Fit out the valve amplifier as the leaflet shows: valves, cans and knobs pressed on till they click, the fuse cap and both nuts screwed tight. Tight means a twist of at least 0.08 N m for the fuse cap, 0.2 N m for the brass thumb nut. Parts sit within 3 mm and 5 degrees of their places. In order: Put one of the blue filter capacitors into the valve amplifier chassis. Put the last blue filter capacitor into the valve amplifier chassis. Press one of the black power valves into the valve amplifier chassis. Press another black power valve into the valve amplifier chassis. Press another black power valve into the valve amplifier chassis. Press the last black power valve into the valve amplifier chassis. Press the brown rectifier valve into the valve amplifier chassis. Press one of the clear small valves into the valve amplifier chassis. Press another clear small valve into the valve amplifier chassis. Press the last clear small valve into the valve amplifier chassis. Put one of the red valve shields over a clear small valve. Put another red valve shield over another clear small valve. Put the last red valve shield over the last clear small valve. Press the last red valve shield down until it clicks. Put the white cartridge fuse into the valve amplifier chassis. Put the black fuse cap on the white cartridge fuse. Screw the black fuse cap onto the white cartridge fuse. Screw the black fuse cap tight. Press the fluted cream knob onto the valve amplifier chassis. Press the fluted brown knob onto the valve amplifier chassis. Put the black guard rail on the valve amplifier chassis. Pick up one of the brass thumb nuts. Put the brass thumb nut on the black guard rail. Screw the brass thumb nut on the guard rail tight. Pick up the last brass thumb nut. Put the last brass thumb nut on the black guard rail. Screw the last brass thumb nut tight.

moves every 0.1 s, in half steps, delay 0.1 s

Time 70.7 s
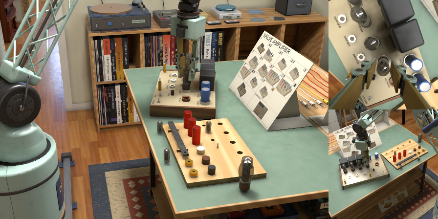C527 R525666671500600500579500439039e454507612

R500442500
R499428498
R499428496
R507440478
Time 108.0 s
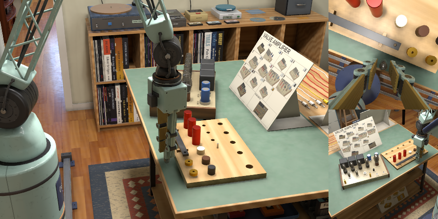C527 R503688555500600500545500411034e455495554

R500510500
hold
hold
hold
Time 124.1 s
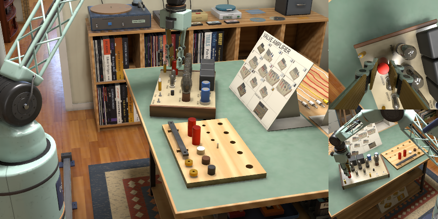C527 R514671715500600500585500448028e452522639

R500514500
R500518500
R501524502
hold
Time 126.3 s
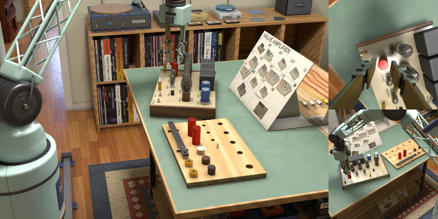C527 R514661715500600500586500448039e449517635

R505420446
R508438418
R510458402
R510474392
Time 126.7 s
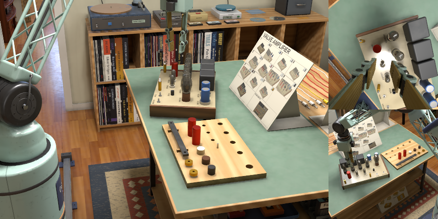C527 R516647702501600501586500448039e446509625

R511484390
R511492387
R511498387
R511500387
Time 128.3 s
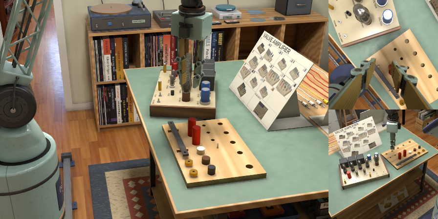C527 R525650604500600502585501448042e440490573

R508570425
R506576451
R501566476
R501546490
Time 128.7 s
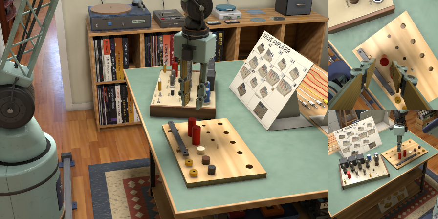C527 R526664593499600501585501447042e449493571

R501526497
R500510500
hold
R500500500
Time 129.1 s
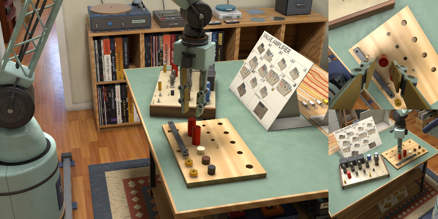C527 R526668592500600500585500447042e451494572

hold
hold
R500510500
R501522502
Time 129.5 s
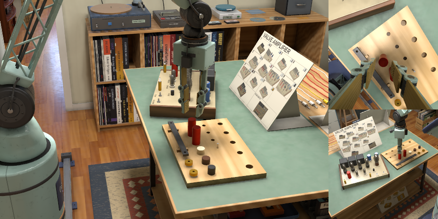C527 R526668592500600500585500447042e452495572

R501538502
R501546502
R500542500
R500532500
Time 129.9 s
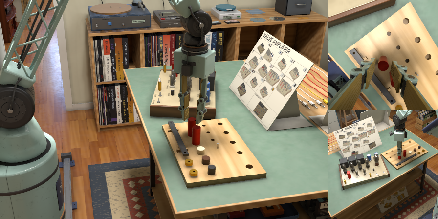C527 R526677593499600500585500447042e458498574

R500522500
R500514500
R500506500
R500502500
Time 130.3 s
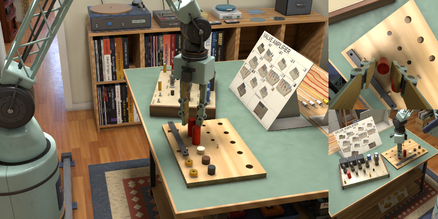C527 R526681593500600500585500447042e461500575

hold
R499500498500500500460
R500502500500500500460
R500502500500500500460
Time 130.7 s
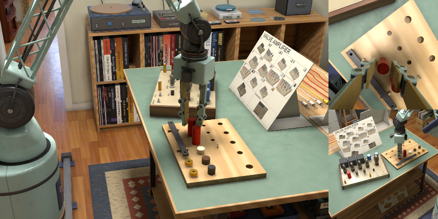C527 R526681593500600500585500447031e461500575

R500502500500500500469
hold
hold
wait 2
R500490500
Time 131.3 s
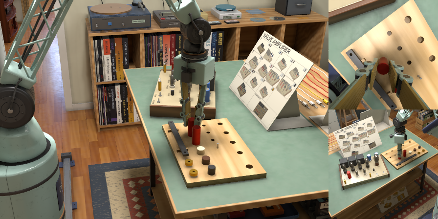C527 R526681593500600500585500447028e461500575

R500474500
R499448503
R500428507
R497410517
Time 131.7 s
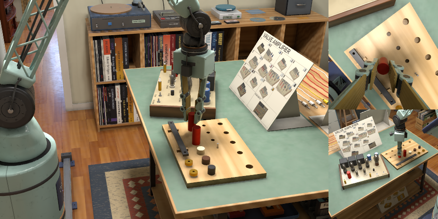C527 R526671593501600500585499447028e453495573

R495400529
R494400545
R494408559
R491424578
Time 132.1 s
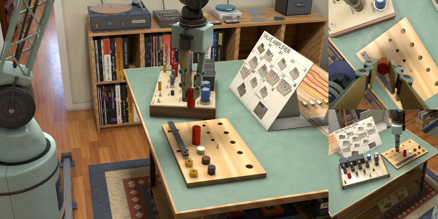C527 R525652600501600500585499447028e442490572

R490438590
R488456601
R486470605
R486482610
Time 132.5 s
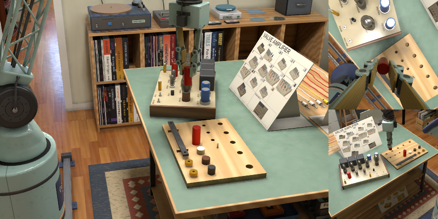C527 R522639623501600498585498447028e434489580

R488490611
R486494613
R486496613
R486496613
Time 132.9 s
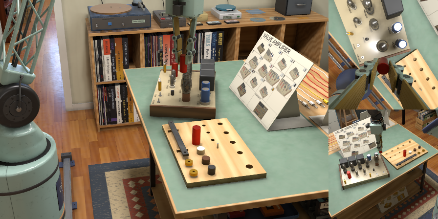C527 R519637646500600498585499447028e436492590

R486498613
R486498613
R487502614
R486508613
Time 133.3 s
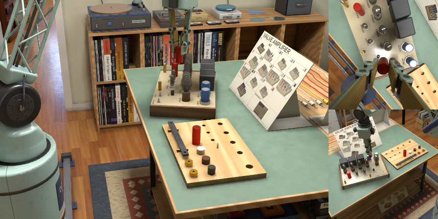C527 R517636667500600498585499447028e438495599

R486516610
R487530607
R487546600
R490560576
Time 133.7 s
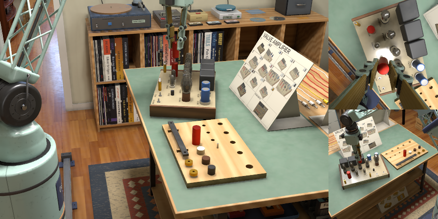C527 R513642693500600498585499447028e442504617

R494566549
R498554523
R500536507
R500516500
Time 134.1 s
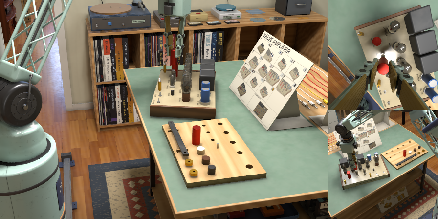C527 R512653699500600499585500448028e445508624

hold
R500500500
hold
R500502500
R500510500
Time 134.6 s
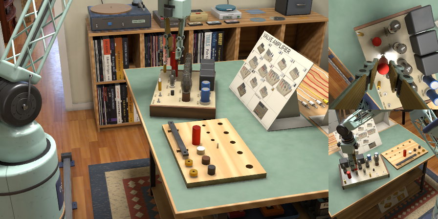C527 R513654699500600500585500447028e445508624

R500518500
R500524500
R500522500
R500522500
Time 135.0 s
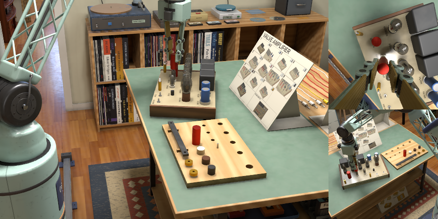C527 R513658699500600500585500447028e447510625

R500524500
R500534500
R500542500
R500542500
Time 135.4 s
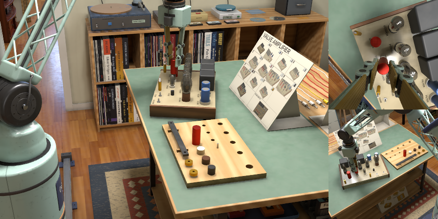C527 R513665699500600500585500447028e449512628

R500536500
R500526500
R499522498
R499518498
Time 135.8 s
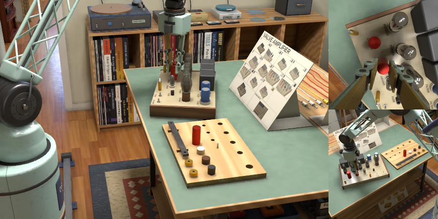C527 R513671699500600500585500447028e450514629

R500520500
R500516500
R500520500
R501522502
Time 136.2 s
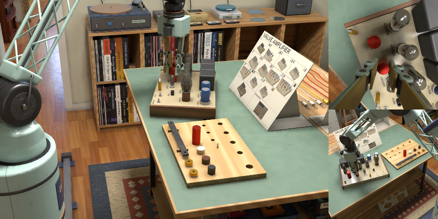C527 R512673699500600500585500447028e451515630

hold
hold
hold
R500506500
R500496500
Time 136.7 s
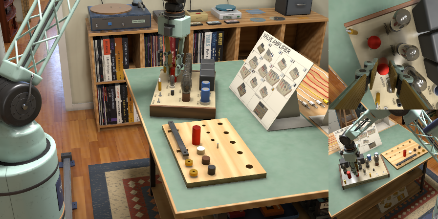C527 R512674699500600500585500447028e451515630

R500494500
hold
hold
R500494500500500500511
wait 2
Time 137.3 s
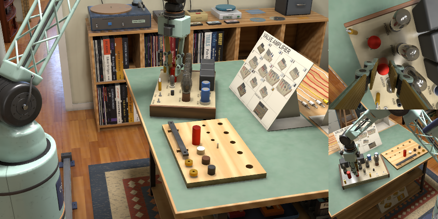C527 R512673699500600500585500448030e451515630

hold
R500496500
R500486500
R500464500
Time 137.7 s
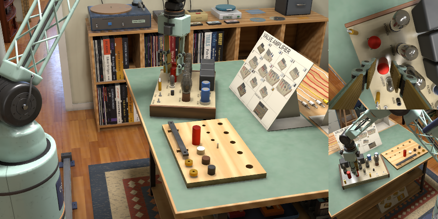C527 R512672699500600500585500447039e451515630

R500442500
R502422492
R503416476
R506424451
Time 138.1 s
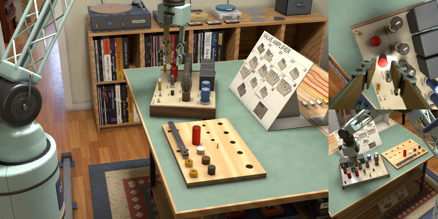C527 R513656697501600500585500447039e446508623

R510438424
R515458404
R516476394
R515488392
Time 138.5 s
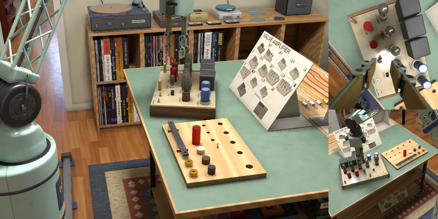C527 R515646678500600501585500448039e442500608

R514494390
R516500391
R516504391
R515504389496502501503
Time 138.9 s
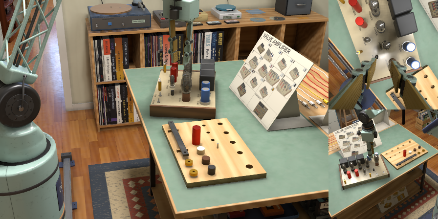C527 R519646655500600502585501448039e440495595

R515504389
R515506389
R515508389
R515506389
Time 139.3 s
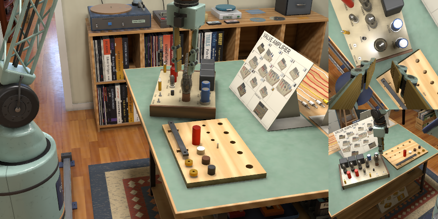C527 R522647631500600502585501447042e439491584

R515504389
R515508389
R516510391
R515516392
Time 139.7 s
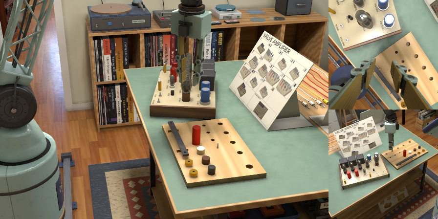C527 R525648608500600502585501447042e439490574

R515522392494502499500
R514534395
R513546400
R512558420
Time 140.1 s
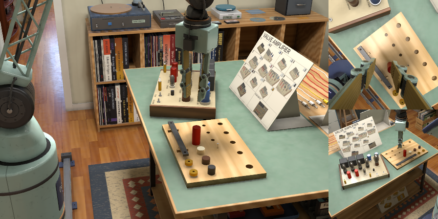C527 R528653588500600502584501446042e441490568

R507568445
R503562469
R501544487
R499524496
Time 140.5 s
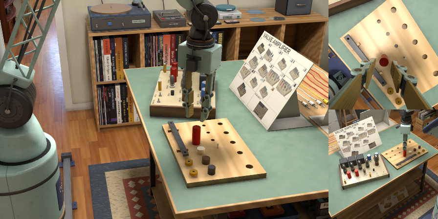C527 R529667578499600501584501446042e452494564

hold
R500502500
hold
hold
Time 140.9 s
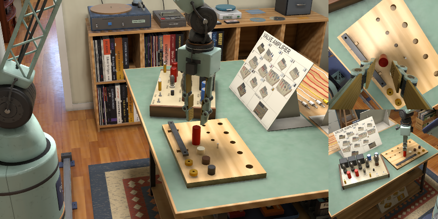C527 R529668578500600500584500446042e452494565

R500510500
R501520502
R501536502
R500546500
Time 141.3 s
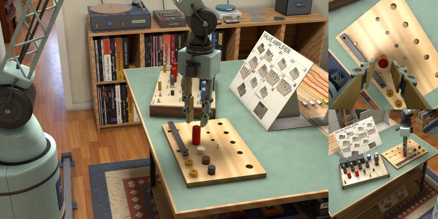C527 R529671578500600500584500446042e454495565

R500544500
R500532500
R500522500
R502516499
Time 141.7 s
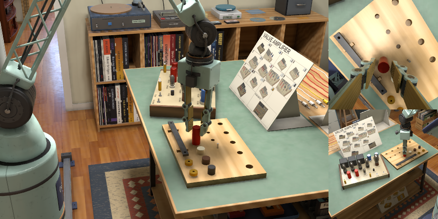C527 R529680578500600500584500446042e462499567

hold
hold
hold
R500502500500500500460
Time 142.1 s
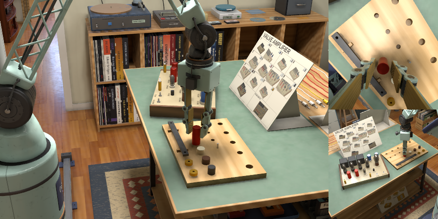C527 R529681578500600500584500446042e462500567

R500502500500500500460
R500502500500500500460
R500500500500500500461
hold
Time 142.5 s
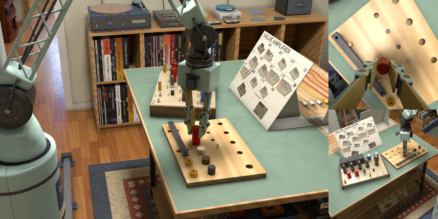C527 R529681578500600500584500446029e462500567

hold
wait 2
R498490501
R499476503
R498452508
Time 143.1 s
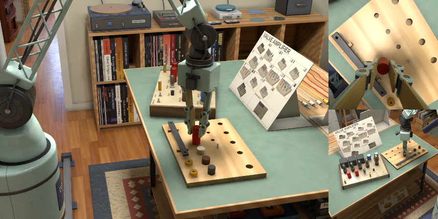C527 R529680578500600500584500446028e460499566

R498434516
R493418533
R492416553
R487422571
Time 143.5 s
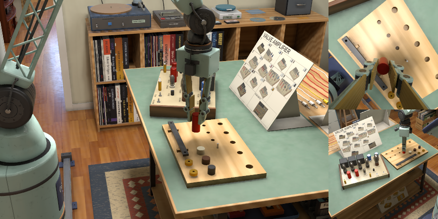C527 R528665583501600500584499446028e448492568

R486434584
R484444592
R483452598
R483462600
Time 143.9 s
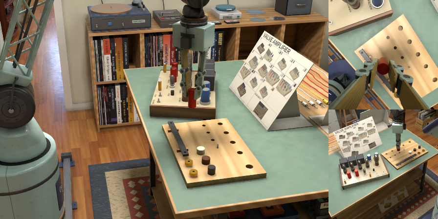C527 R526652599501600498584498446028e440490572

R482466603
R483470605
R480472604
R481474606
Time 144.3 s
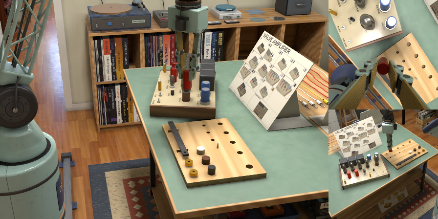C527 R522644620501600498584498446028e436489580

R481474606506498501500
R481474606
R481474606
R483480608
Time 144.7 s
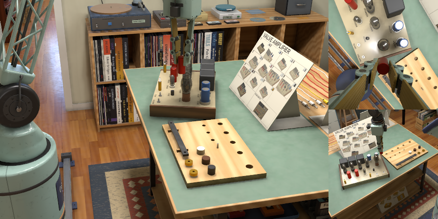C527 R517637645501600498585498447028e434491590

R481486606
R481498609504498502500
R480512607
R485540596
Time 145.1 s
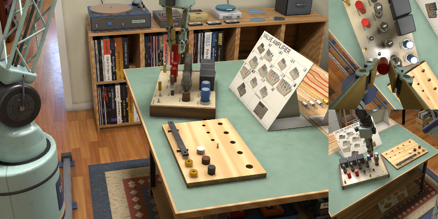C527 R513635668500600498585499447028e436495602

R487560578
R492572553
R495572529
R499556510
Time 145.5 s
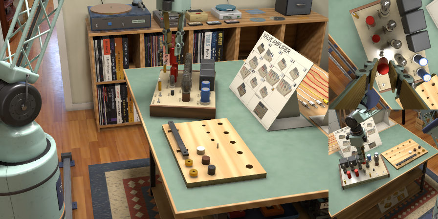C527 R511647683500600498585499447028e441501613

R501536502
R499516498
hold
hold
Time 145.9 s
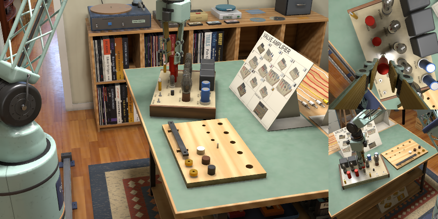C527 R511654683500600500585500447028e442502614

hold
R500510500
R500520500
R500524500
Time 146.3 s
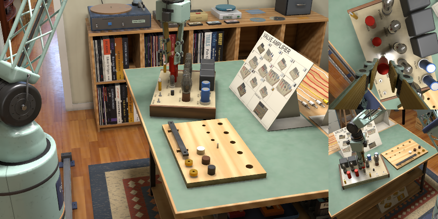C527 R511654683500600500585500447028e443502614

R500522500
R500522500
R500524500
R500532500
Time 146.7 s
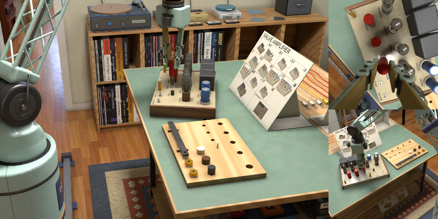C527 R511659683500600500585500447028e444504616

R500540500
R500542500
R500536500
R500528500
